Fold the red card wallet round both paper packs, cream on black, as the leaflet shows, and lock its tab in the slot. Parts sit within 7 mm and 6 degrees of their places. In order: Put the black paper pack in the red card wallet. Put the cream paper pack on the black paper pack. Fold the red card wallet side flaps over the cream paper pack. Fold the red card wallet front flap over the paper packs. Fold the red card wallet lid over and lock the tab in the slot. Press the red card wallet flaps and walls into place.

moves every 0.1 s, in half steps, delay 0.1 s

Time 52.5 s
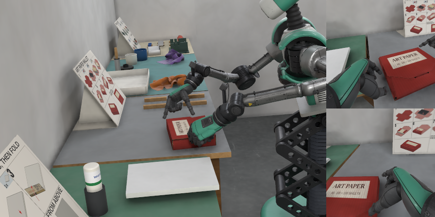C519 R503645656499576435402511515071t515488623i515604624m506544575r490540566l479539559e583633742 L520646594495584554600500509026t515481625i515425626m506456574r490460566l479461560e626586547

R500514503 L497504503
R499514501 L499504504
R501510501 L497502506
R501506504 L499500507
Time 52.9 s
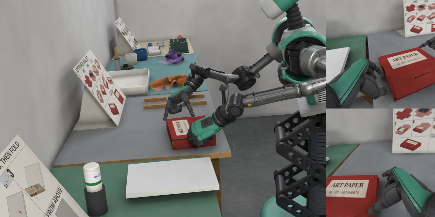C519 R503648657499576435402511515071t515488623i515604624m506544575r490540566l479539559e584634742 L519647594495584554600500509026t515481625i515425626m506456574r490460566l479461560e625586546

R500502506 L499500507
R499502507 L500500508
R499500507t498500500 L500500508
R500500508
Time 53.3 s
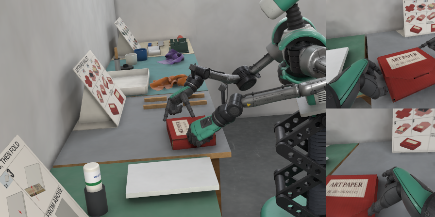C519 R503648657499576435402511515071t517487623i515604624m506544575r490540566l479539559e584635743 L519647595495584554600500509026t515481625i515425626m506456574r490460566l479461560e624586546

L501498504
L500498503t501499500i500501500
hold
hold
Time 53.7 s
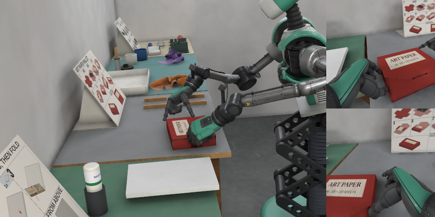C519 R503648659499576435402511515071t515488623i515604624m506544575r490540566l479539559e585635744 L519647596495584554600500509026t514481625i515425626m506456574r490460566l479461560e624586546

hold
R500494497 L501500496
R500490494 L501500493
R500490492500498500500 L501500490
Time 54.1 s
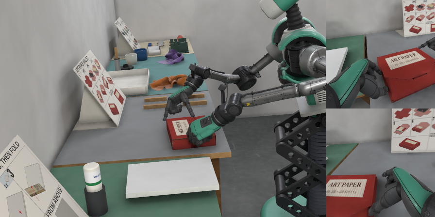C519 R503648658499576435402511515071t515488623i515604624m506544575r490540566l479539559e585635743 L519647596495584554600500509025t515481625i515426626m506456574r490460566l479461560e624586546

R500496492 L501500490
R500502494 L501500493
R500508497
R500512500
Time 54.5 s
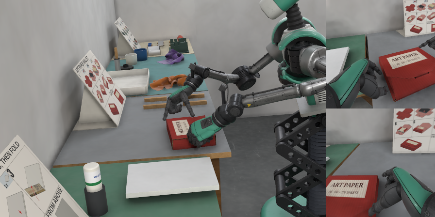C519 R503647657500576435402511514071t515488623i515604624m506544575r490540566l479539559e584634742 L519647594495584554600500509025t515480625i515426626m506456574r490460566l479461560e624586546

R500510503
R500508506
R499504507
R500504506t497501500
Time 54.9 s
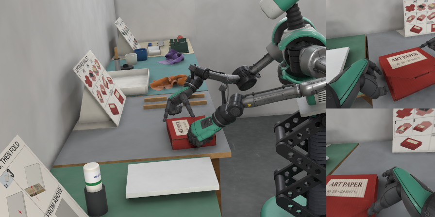C519 R503649657500576435402512514072t518487623i515604624m506544575r490540566l479539559e584635742 L519647594495584554600500509025t515480625i515426626m506456574r490460566l479461560e624586546

Rt496502500
hold
R500500500
hold
hold
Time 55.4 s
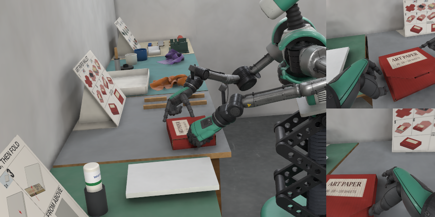C519 R503649658500576435402511514071t514488623i515604624m506544575r490540566l479539559e585635743 L519647594495584554600500509025t515480625i515426626m506456574r490460566l479461560e624586546

hold
hold
hold
Rt500501500
Rt501501500
hold
hold
Rt501502500
Rt502504501
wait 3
Rt501502500
hold
hold
Rt501502501
hold
hold
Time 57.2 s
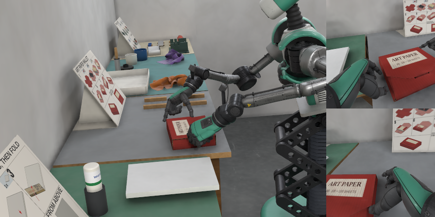C519 R503649658500576435402512513067t516491623i515604624m506544575r490540566l479539559e585635743 L519647594495584554600500509025t515480625i515426626m506456574r490460566l479461560e624586546

hold
Rt500501500
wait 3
Rt500501500
hold
R500500500
R500496506 L500498497
R499490507504502501500e494490509 L500498494
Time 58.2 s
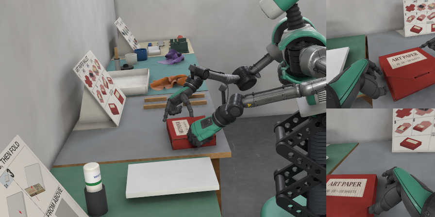C519 R503649658500576435402512513067t516492623i515604624m506544575r490540566l479539559e585635743 L519647594495584554600500509025t515480625i515426626m506456574r490460566l479461560e624586546

R494484503510502501500t499498500
R489480495517500500500t499496500 L501500499
R486480486524500498500
R483480483530502498500t500498500
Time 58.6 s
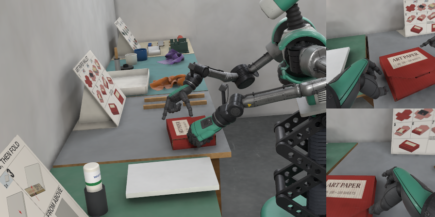C519 R502647659499579439402511515068t515491623i515604624m506544575r490540566l479539559e582632743 L519647594495584554600500509025t515480625i515426626m506456574r490460566l479461560e625586546

R484482482530502498500
R487486485524500498500
R494492492
hold
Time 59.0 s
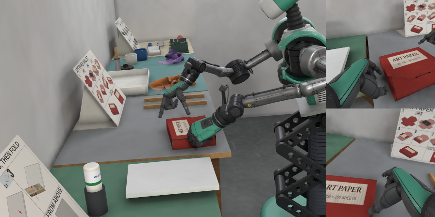C519 R498644656501590456402509517071t515488623i515604624m506544575r490540566l479539559e575624735 L519647594495584554600500509025t515480625i515426626m506456574r490460566l479461560e625586546

hold
Rt500497499
Rt499488495
hold
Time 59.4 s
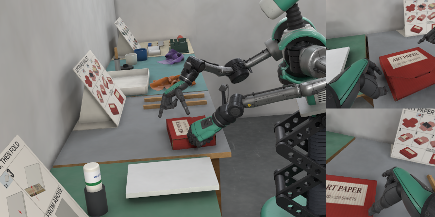C519 R498643656501591457402509517071t515488623i515604624m506544575r490540566l479539559e575623734 L519647594495584554600500509025t515480625i515426626m506456574r490460566l479461560e625586546

hold
hold
hold
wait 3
R507508504501502504500
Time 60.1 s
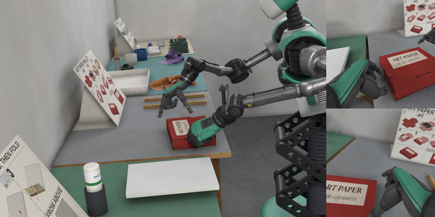C519 R498643656501590457402509517082t514476618i515604624m506544575r490540566l479539559e575623734 L519647594495584554600500509025t515480625i515426626m506456574r490460566l479461560e625586546

R514516505502502507500
R513514504
hold
hold
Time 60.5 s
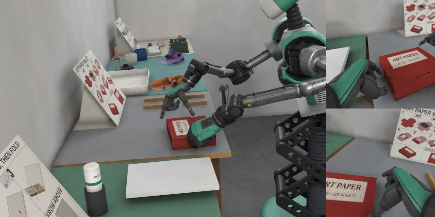C519 R500646657497591458402506518083t514476618i515604624m506544575r490540566l479539559e576625736 L519647594495584554600500509025t515480625i515426626m506456574r490460566l479461560e625586546

hold
R500504500500500497500
R500508500498500493500
R500512500498500490500
R501512499498498490500
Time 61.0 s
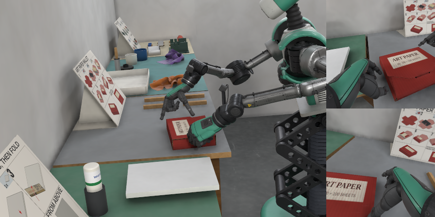C519 R500647657500591458402509518083t514476618i515604624m506544575r490540566l479539559e576625736 L519647594495584554600500509025t515480625i515426626m506456574r490460566l479461560e625586546

R500512500
R500510500
R499510501
R500510503
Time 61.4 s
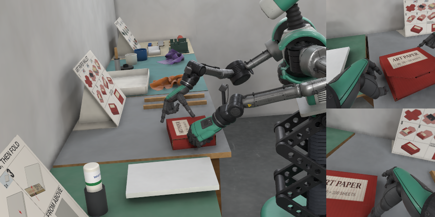C519 R500649657504590457402512517083t514475618i515604624m506544575r490540566l479539559e576625735 L519647594495584554600500509025t515480625i515426626m506456574r490460566l479461560e625586546

R500510503t499501500
R500510503t498502500
R500508503t497504501
R501506504t497505502
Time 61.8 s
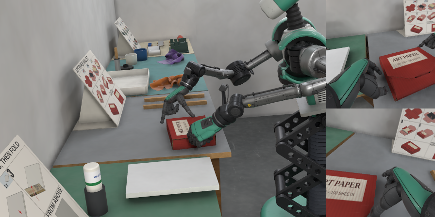C519 R500650657504590457402513517084t516474617i515604624m506544575r490540566l479539559e576626735 L519647594495584554600500509025t515480625i515426626m506456574r490460566l479461560e625586546

Rt497505503
hold
hold
R500506503
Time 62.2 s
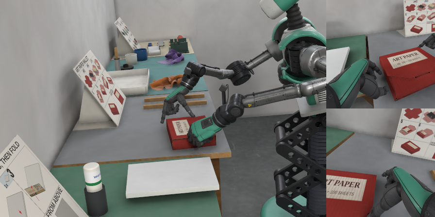C519 R500650657504590457402513517084t516475618i515604624m506544575r490540566l479539559e577626735 L519647594495584554600500509025t515480625i515426626m506456574r490460566l479461560e625586546

R499506504
R499506507
R500504506
R501500504
